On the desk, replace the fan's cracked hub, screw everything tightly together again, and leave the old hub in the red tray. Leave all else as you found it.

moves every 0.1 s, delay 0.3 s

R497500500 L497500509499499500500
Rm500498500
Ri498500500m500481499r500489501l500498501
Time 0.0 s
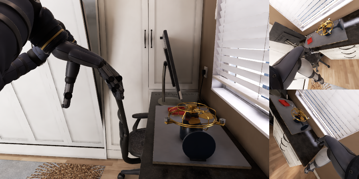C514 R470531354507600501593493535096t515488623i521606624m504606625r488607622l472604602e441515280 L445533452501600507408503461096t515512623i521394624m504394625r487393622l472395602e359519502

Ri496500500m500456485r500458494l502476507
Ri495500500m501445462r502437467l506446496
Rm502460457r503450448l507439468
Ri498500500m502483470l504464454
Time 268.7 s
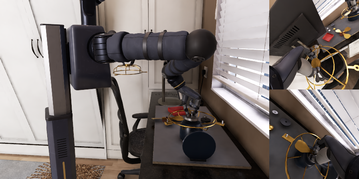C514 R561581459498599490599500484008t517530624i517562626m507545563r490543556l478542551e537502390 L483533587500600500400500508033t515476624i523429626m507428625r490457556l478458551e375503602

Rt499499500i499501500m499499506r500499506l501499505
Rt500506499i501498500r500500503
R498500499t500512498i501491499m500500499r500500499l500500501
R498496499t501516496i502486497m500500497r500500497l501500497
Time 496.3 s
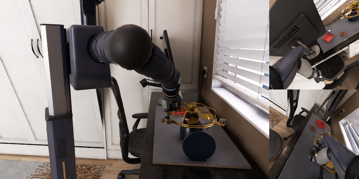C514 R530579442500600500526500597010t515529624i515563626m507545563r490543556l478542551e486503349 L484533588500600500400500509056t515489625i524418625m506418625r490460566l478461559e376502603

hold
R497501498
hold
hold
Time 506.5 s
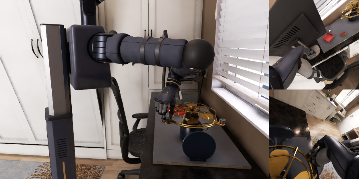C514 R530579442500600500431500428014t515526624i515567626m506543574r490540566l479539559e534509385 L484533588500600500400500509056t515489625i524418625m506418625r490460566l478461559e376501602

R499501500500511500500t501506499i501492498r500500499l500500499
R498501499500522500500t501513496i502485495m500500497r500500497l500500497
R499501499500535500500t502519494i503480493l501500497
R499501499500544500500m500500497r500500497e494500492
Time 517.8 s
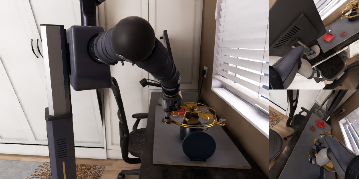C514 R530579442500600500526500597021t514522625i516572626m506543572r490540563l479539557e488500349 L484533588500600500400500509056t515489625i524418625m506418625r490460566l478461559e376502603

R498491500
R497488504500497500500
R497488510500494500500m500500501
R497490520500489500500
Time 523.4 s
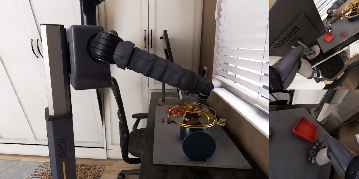C514 R585607523500600500491500600015t515526625i515569626m506543574r490540566l478539559e540535435 L484533588500600500400500509056t515489625i524418625m506418625r490460566l478461559e376501602

Rt500505499i500494499m500500497r500500497l501500497
Rm500500497r500500497
Rt500506499m500500497r500500497l500500498
Rt500507499i501493499m500500497r500500497l500500498
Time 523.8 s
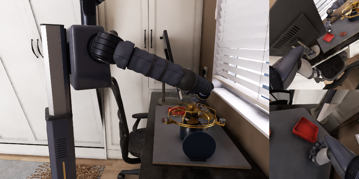C514 R585607523500600500491500600010t516530624i516566625m507543571r490540563l479539556e540535435 L484533588500600500400500509056t515489625i524418625m506418625r490460566l478461559e376501602

hold
R482489509t500507498m500500497r500501497l500501498
R483486509
R484481508e499495526
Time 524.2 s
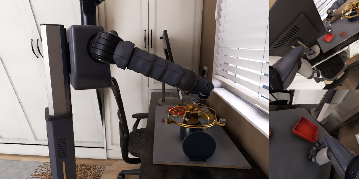C514 R585607523499600500491500600009t515530624i515565625m507543568r490540560l479539554e540535435 L484533588500600500400500509056t515489625i524418625m506418625r490460566l478461559e376501602

R484477507501496500500t500507498i501492498m500501498r499501499l500501499e500492524
R484478507
R483484508
R483489508t500504500i500495499r500501500
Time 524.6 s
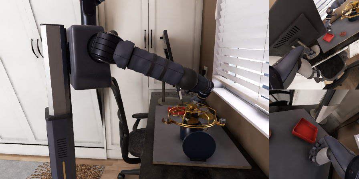C514 R585605523499600500491500600009t515530624i515565625m507543565r490541557l479540552e541534434 L484533588500600500400500509056t515489625i524418625m506418625r490460566l478461559e376501602

Ri501495499m500500501r500501501l500500501
Rt500505499m500500502l500500502
Rm500500503r500500502
hold
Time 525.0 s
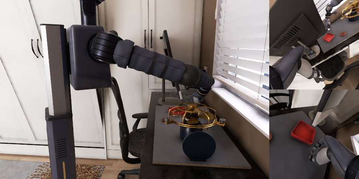C514 R585600523499600500491500600010t515529624i515565625m507544564r490542557l478541551e542531433 L484533588500600500400500509056t515489625i524418625m506418625r490460566l478461559e376501602

hold
R484494507
hold
hold
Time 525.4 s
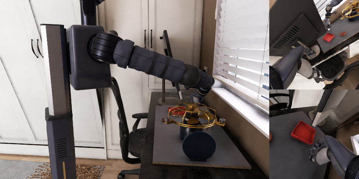C514 R585600523499600500491500600010t515529624i516565625m507544566r490542559l478541553e542531433 L484533588500600500400500509056t515489625i524418625m506418625r490460566l478461559e376501602

R483490505501494499500
R482486504501490499500
R480480501502483499500
R475476499502476500500
R472472496502468499500t501505499
R468467495502463499500t501506498i500494498
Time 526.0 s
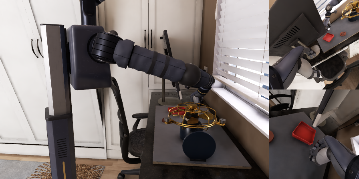C514 R585598522500600499487501599010t515529624i516565625m507544566r490542559l478541553e542530432 L484533588500600500400500509056t515489625i524418625m506418625r490460566l478461559e376501602

R466465494502460499500t501507498i501493498m500500499r500500499
R465465494501458499500t501508498i501492498m500500498r500500498l501500499e500483544
R465465494501457500500t501509498i502491498r500501498l501500498e498481547
R465466494502457499500t501511497i501490497m500501498r500501498e498483546
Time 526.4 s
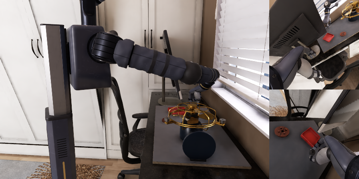C514 R581588515500600500447500585010t515530624i515565625m507544566r490542559l478541553e543526433 L484533588500600500400500509056t515489625i524418625m506418625r490460566l478461559e376501602

R463472493502455499500i501489497l500501499e496486545
R463478491501454499500
R464485490500453500500m500500499r500500499
R465492489500453500500
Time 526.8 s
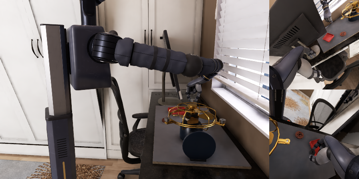C514 R577576508500600501412500548010t515530624i515565625m507545564r490543557l479541552e545519437 L484533588500600500400500509056t515489625i524418625m506418625r490460566l478461559e376501602

R468496488501454499500
R470498487501455499500e497490529
R473499486500459500500e498483526
R477499487500464500500e498484523
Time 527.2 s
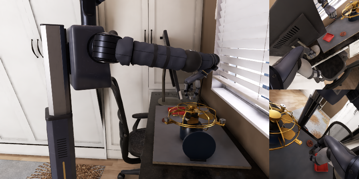C514 R572572501499600500400499501009t515530624i515565625m507545563r490543556l478542551e545517440 L484533588500600500400500509056t515489625i524418625m506418625r490460566l478461559e376501602

R481500489500470501500e497488523
R484501491499477501500e497494524
R486502494499484501500e496499522
R489502496500489501500t499507498i501493498
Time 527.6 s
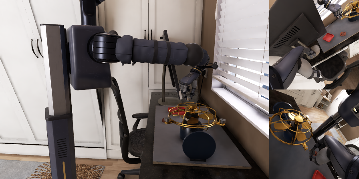C514 R566571494500600500414500450009t515530624i515565625m507545563r490543556l478542551e546510438 L484533588500600500400500509056t515489625i524418625m506418625r490460566l478461559e376501602

R491500498t499504499i501496499m500500501r500500501l500499500
Rm500499502l501499501
Ri501495499m500499503r500499502l501499502
Rt501504499r500499502
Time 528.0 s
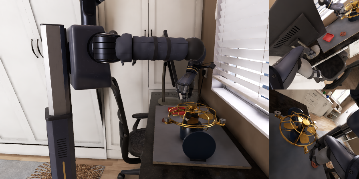C514 R564571491500600500428500431010t515530624i515565625m507545563r490543556l478542551e546505437 L484533588500600500400500509056t515489625i524418625m506418625r490460566l478461559e376501602

hold
hold
hold
hold
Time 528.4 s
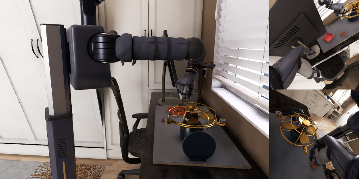C514 R564571491499600500428500431010t515530624i515565625m507544566r490542558l479541553e546505437 L484533588500600500400500509056t515489625i524418625m506418625r490460566l478461559e376501602

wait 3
R493504497
R494506495
R494509493
R494511492
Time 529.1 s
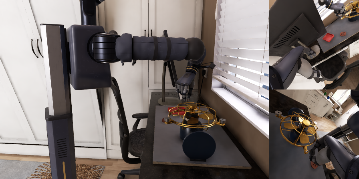C514 R564572491499600500428500431010t515529624i515565625m507544566r490542559l479541553e546505437 L484533588500600500400500509056t515489625i524418625m506418625r490460566l478461559e376501602

R494510494
R494507497
R494504499
R494502500
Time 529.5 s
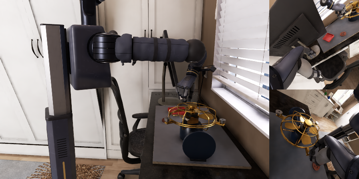C514 R564575488499600500428500431010t515529624i515565625m507544566r490542559l479541553e546507435 L484533588500600500400500509056t515489625i524418625m506418625r490460566l478461559e376501602

R493502501
hold
R493501499
R493501498
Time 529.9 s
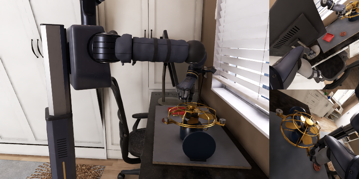C514 R564577488499600500428499431010t515529624i515565625m507544566r490542559l479541553e546508435 L484533588500600500400500509056t515489625i524418625m506418625r490460566l478461559e376501602

R494502498
hold
R495502499
R495501500
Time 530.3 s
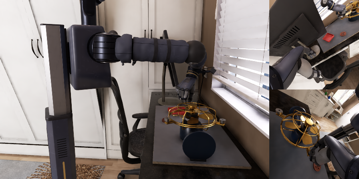C514 R564577487499600500428500430010t515529624i515564625m507544566r490542559l479541553e546508435 L484533588500600500400500509056t515489625i524418625m506418625r490460566l478461559e376501602

R494501501
R493501501
hold
R492501500
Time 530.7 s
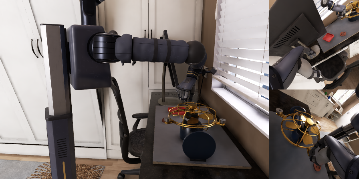C514 R564578487499600500428499431010t515529624i515564625m507544566r490542559l479541553e546509435 L484533588500600500400500509056t515489625i524418625m506418625r490460566l478461559e376501602

R493501499
R494501499
hold
hold
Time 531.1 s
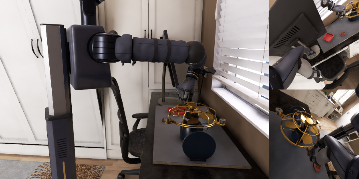C514 R564578488499600500428499431010t515529624i515564625m507544566r490542559l479541553e546509435 L484533588500600500400500509056t515489625i524418625m506418625r490460566l478461559e376501602

R494503499t501509498i501493498
R494504499500500500500t501510498m500501499r500501499l500500499
R493503500500509500500m500501498r500501498
R493502499500521500500t501512498i501491498l500501498
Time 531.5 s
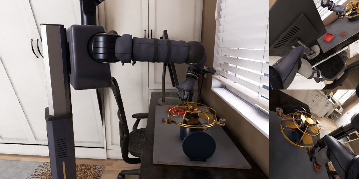C514 R564578488499600500428499431010t515529624i515564625m507544566r490542559l479541553e546509435 L484533588500600500400500509056t515489625i524418625m506418625r490460566l478461559e376501602

R492502499500534500500t502513497i502489497m500500498r499501498e498511506
R492502498500545500500t503515496i502488497e499511496
R493502498500551500500t504518495i501487496e499512488
R495502497500553500500t505520494i502486495e498512481
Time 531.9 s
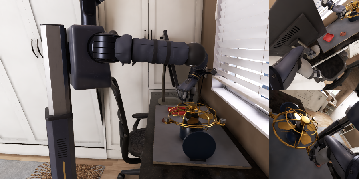C514 R564579488500600500413500450009t513529624i516563625m507545564r490543557l478541552e546511433 L484533588500600500400500509056t515489625i524418625m506418625r490460566l478461559e376501602

R497502497500553500500t506521493i502485494e497509478
R498502497500553500500
R497502497500554500500i502486495
R497502497501554500500e492501473
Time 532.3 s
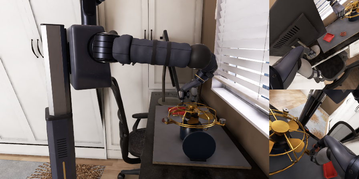C514 R564579488501600499403501525009t512529624i516562625m507545563r489543556l478542551e545512419 L484533588500600500400500509056t515489625i524418625m506418625r490460566l478461559e376501602

R496502497501553500500
R495501497500550500500t508520494e495489486
R495502498500542500500e499485496
R494502499499533500500
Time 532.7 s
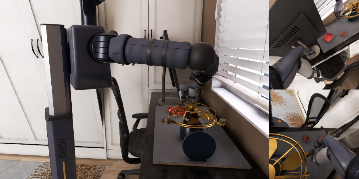C514 R565579488500600500451500587008t512531624i515563624m507545563r489543556l478542551e541511399 L484533588500600500400500509056t515489625i524418625m506418625r490460566l478461559e376501602

R493502499499528500500
R492502499499527500500e507490514
R492503499499527500500e508492516
R492503500499527500500e509499517
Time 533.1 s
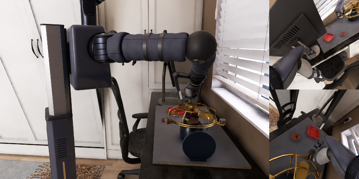C514 R565579487500600500508500600008t513531624i515563625m507545563r489543556l478542551e537503389 L484533588500600500400500509056t515489625i524418625m506418625r490460566l478461559e376501602

R493502501500527500500e510507519
R494502501500529500500e511510520
R494502501500535500500e513514525
R494502502500541500500e517513534
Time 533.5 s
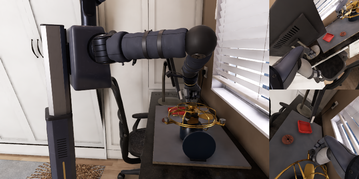C514 R565579487500600500551500586008t513531624i515563625m507545563r489543556l478542551e536500389 L484533588500600500400500509056t515489625i524418625m506418625r490460566l478461559e376501603

R495501503499546500500e519511543
R496502503499550500500e520511553 Le527505513
R496501503500553500500e518514558
R497501503500554500500e515514560 Le526501513
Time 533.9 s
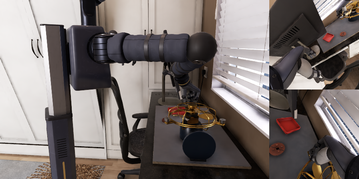C514 R564579487500600500587500550007t514531624i515564625m507545563r489543556l478542551e538504392 L484533587500600500400500509056t515489625i524418625m506418625r490460566l478461559e376502603

R497502503499554500500
R498501503499553500500e507516555
R498502503499553500500e504505554
R498501502499553500500t507519494e502490554
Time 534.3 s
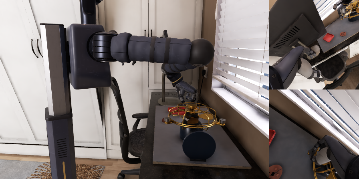C514 R564579487500600501593501464008t514531624i515563625m507545563r489543556l478542551e545510415 L484533588500600500400500509056t515489625i524418625m506418625r490460566l478461559e376501602

R499501502499546500500e500483547
R500501502500535500500e499485538
R500501501500520500500
R500501500500508500500
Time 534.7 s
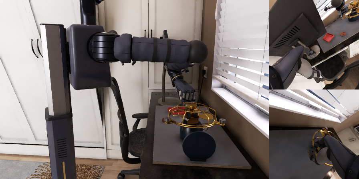C514 R563579487500600500543500410007t515531624i515563625m507545563r489543556l478542551e546506432 L484533588500600500400500509056t515489625i524418625m506418625r490460566l478461559e376501602

hold
hold
R501500500t504516495i502484495e499501515
R502500499500498499500t502507498i501493498e498495515
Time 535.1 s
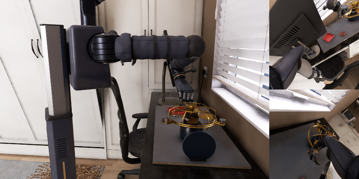C514 R563579487499600500526500403007t516532624i515564625m507545563r489543556l478542551e546504435 L484533588500600500400500509056t515489625i524418625m506418625r490460566l478461559e376502602

R502500499500488499500t500499500i500501500e498490513
R502500499500476500500t500499500i500502500 Le527504513
R502500500500463500500t500498500i500503500
R500501499500453500500t501497500i500503500e501499485
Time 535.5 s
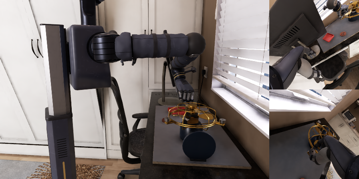C514 R563579487500600500530500404009t516530624i515564625m507545563r489543556l478542551e546501436 L484534588500600500400500509056t515489625i524418625m506418625r490460566l478461559e376501602

R498501498500448500500t501495500i500503500m500499504r500499502l500499501
R497500499500448499500t500495500m500499506r500498506l500499503e499496472
R497500500500447499500t499497500i500501500m499500506r500499504l500499503e497494470
R498500500500447500500m499500506r501497504l501498505
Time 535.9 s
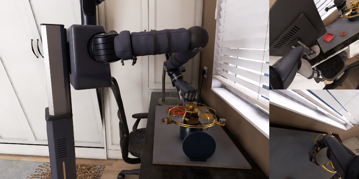C514 R565579487499600500578501438014t516527624i515568625m507545563r489543556l478542551e546496430 L484533588500600500400500509056t515489625i524418625m506418625r490460566l478461559e376501602

R498501499500447500500i500501500m500500505r501498504l501499503
R498501498501448500500m500499504r500499505l500500503e490513458
R498501497501449500500m500500502l500500502
R497502497500451501500m500500501
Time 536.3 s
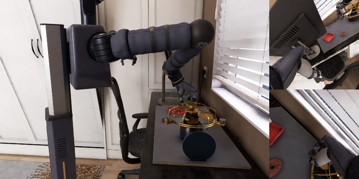C514 R564579488500600499597500523018t515523624i515570625m506544572r490540563l479539556e543492407 L484533588500600500400500509056t515489625i524418625m506418625r490460566l478461559e376501602

R497501499500462501500l501500501
R497501500501475501500l501500501e505485518
R496503500501481501500
R494503499500483501500
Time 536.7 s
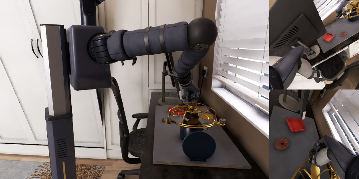C514 R564579487499600499564501577019t515523624i515571625m506543574r490540566l478539558e538493394 L484533587500600500400500509056t515489625i524418625m506418625r490460566l478461559e376502602

R495502498500483500500e508487526
R497500499500483499500e508500520
R497501500499481499500
R496501501499479499500e509537503
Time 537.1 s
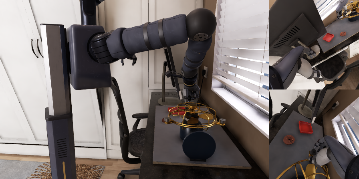C514 R564579487499600500538501592019t515523624i515571625m507543574r490540566l479539559e537487395 L484533588500600500400500509056t515489625i524418625m506418625r490460566l478461559e376501602

R495501499500478500500e508547499
R497501497500477500500
R498501498500474500500
R497501499500465500500
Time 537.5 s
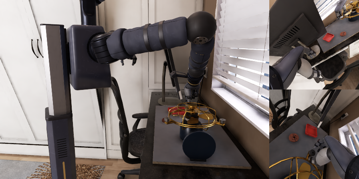C514 R564579488500600499506501600019t515523624i515571625m507543574r490540566l479539559e538493393 L484533588500600500400500509056t515489625i524418625m506418625r490460566l478461559e376501602

R497501500500457500500e517526540
R498500500500451500500
R498499500500448500500
R496501499500447500500e517516569
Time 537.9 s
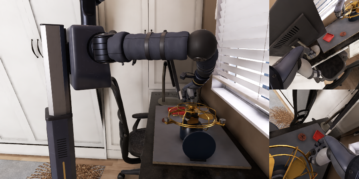C514 R564579487500600499456500590019t515523624i515571625m507543574r490540566l479539559e540504397 L484533588500600500400500509056t515489625i524418625m506418625r490460566l478461559e376501602

R494501500500446500500e513509574
R493499500500445500500e509507575
R491500500499444500500e504507573
R491501500499444499500e500507566
